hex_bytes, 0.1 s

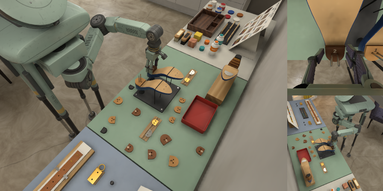R 56 804 784, 0 100 0, -59 0 -81, 65. Base. Camera 1732, 0 82 58, 100 0 0

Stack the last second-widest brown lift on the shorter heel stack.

8018007CE800800800762800800800
